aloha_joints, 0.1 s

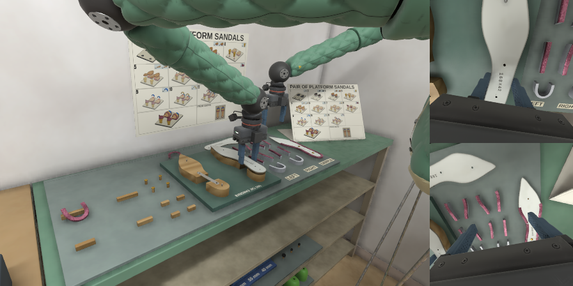R joints 100 60 -123 115 -96 66 -114, 672 -346 134, 0 0 -100, -19 -98 0, 110. L joints 92 19 -120 112 80 -63 77, 599 -55 68, 0 1 -100, -32 -95 0, 46. Torso joints 787. Camera 172 621 441, 61 -70 -37, -74 -67 4
[1.608, 0.332, -2.088, 1.959, 1.394, -1.095, 1.341, 0.42, 1.753, 1.043, -2.140, 2.005, -1.672, 1.157, -1.988, 1.00, 0.787]

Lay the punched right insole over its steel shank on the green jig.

[1.601, 0.332, -2.090, 1.955, 1.384, -1.089, 1.346, 0.35, 1.753, 1.042, -2.139, 2.004, -1.671, 1.157, -1.989, 1.00, 0.787]
